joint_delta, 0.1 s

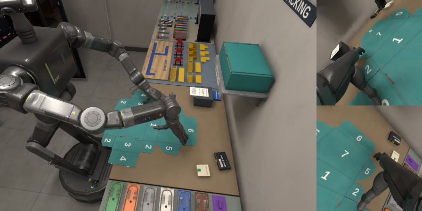R joints 73 8 -64 39 57 -83 26, 607 -115 941, -47 -1 -88, 88 2 -47, 96, tips 15 -36 107, 21 130 107, 4 130 108, -13 131 104, -31 124 85. L joints 45 42 -69 100 24 -52 50, 509 144 856, 12 -4 -99, -95 28 -13, 96, tips 15 37 105, 21 -130 107, 4 -131 108, -13 -131 105, -31 -125 83. Torso joints 371. Base. Camera 613 -671 1733, -7 69 -72, 99 13 2

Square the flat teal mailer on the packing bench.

Rt500500500i500501500m500500500r500500500l500500499 L483506505513474496521500t500500501m500501501r500500500l500500500 B500500500
